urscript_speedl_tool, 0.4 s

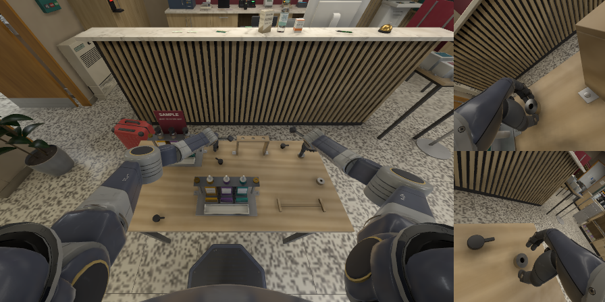R 433 676 521, -1 100 0, 71 0 71, 54, tips 15 12 124, 24 81 125, 6 81 125, -10 40 66, -21 39 59. L -70 704 579, 0 100 1, 0 1 -100, 31, tips 15 -23 125, 24 -70 126, 6 -68 125, -10 -41 66, -22 -39 60. Base. Head 0 52. Camera 721, 0 79 61, 100 0 0

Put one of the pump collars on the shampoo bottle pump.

speedl(in_tool([0.000, 0.000, 0.000, 0.00, 0.00, 0.00]), a=5) # right
rq_move(112) # right
set_thumb([0.000, 0.000, 0.000]) # right
set_index([0.000, 0.000, 0.000]) # right
set_middle([0.000, 0.000, 0.000]) # right
set_ring([0.000, 0.000, 0.000]) # right
set_little([0.000, 0.000, 0.000]) # right
speedl(in_tool([0.000, 0.000, 0.000, 0.00, 0.00, 0.00]), a=5) # left
rq_move(218) # left
set_thumb([0.002, -0.035, -0.005]) # left
set_index([0.000, 0.017, -0.004]) # left
set_middle([0.000, -0.001, -0.003]) # left
set_ring([0.000, 0.000, -0.008]) # left
set_little([0.001, 0.001, -0.006]) # left
set_base([0.000, 0.000, 0.000])
set_head([0.00, 0.00])
